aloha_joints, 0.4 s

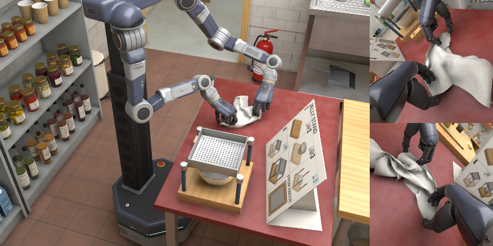R joints 27 12 -86 90 -18 -67 54, 383 42 15, 0 0 -100, 98 20 0, 39, tips 15 19 125, 23 74 126, 7 72 125, -10 40 66, -21 39 59. L joints 44 39 -61 59 71 -78 -89, 486 195 15, 0 -1 -100, -5 100 -1, 37, tips 15 -19 125, 23 -70 125, 6 -70 125, -10 -40 66, -22 -39 60. Torso joints 731. Base. Camera 916 -1296 1205, -37 67 -64, 88 48 0
[0.768, 0.672, -1.067, 1.023, 1.245, -1.364, -1.553, 0.38, 0.015, -0.019, 0.125, 0.023, -0.070, 0.125, 0.006, -0.070, 0.125, -0.010, -0.040, 0.066, -0.022, -0.039, 0.060, 0.466, 0.208, -1.504, 1.573, -0.306, -1.173, 0.940, 0.41, 0.015, 0.019, 0.125, 0.023, 0.074, 0.126, 0.007, 0.072, 0.125, -0.010, 0.040, 0.066, -0.021, 0.039, 0.059, 0.731, 0.000, 0.000, 0.000]

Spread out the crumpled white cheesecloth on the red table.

[0.764, 0.673, -1.067, 1.015, 1.245, -1.362, -1.556, 0.24, 0.015, -0.025, 0.125, 0.023, -0.063, 0.126, 0.006, -0.063, 0.125, -0.010, -0.040, 0.066, -0.021, -0.039, 0.060, 0.459, 0.212, -1.499, 1.568, -0.299, -1.174, 0.941, 0.25, 0.015, 0.026, 0.125, 0.024, 0.065, 0.126, 0.007, 0.064, 0.125, -0.010, 0.041, 0.065, -0.021, 0.039, 0.059, 0.730, 0.000, 0.000, 0.000]
